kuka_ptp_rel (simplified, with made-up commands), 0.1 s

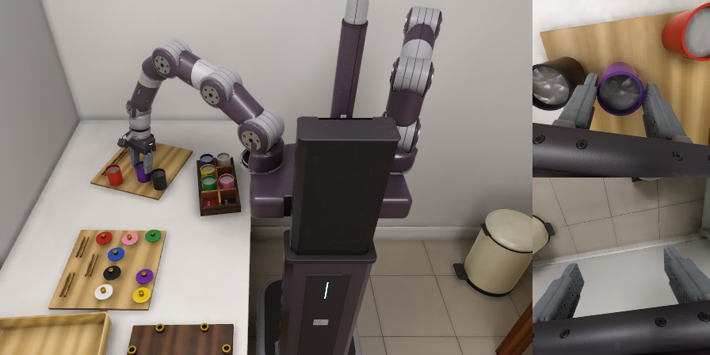R joints 19 9 41 117 0 13 -19, 309 -273 112, 0 0 -100, 0 100 0, 94. L joints 61 52 11 87 -20 32 -80, 248 605 68, -15 10 -98, 59 80 -1, 53. Torso joints 716. Base. Camera -930 191 1072, 74 -1 -67, -1 -100 1

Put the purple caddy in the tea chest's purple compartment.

L: GRIP(44.3)
